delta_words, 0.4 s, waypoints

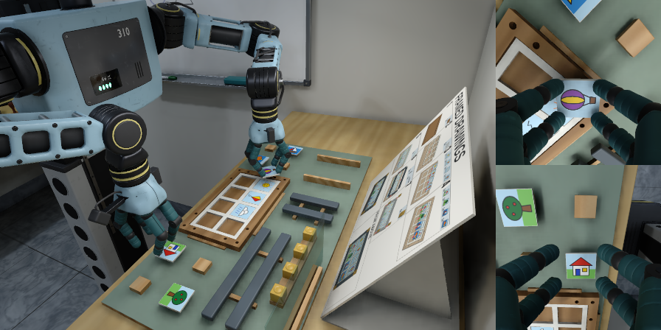R -209 404 450, 1 100 1, -90 1 44, 34, tips 19 -25 131, 19 25 131, -19 25 131, -19 -25 131. L 16 433 725, 0 100 1, 97 0 24, 26, tips 19 21 131, 19 -21 131, -19 -21 131, -19 21 131. Base. Camera 492, -4 50 86, 100 9 0

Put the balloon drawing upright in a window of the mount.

R left 10 down 2 near 8 tipleft 1 close 1t500500500i500500500m500500500r500500500 L left 34 up 2 near 64 ccw 52 close 15t500491497i500516494m500516494r500485494 B500500500
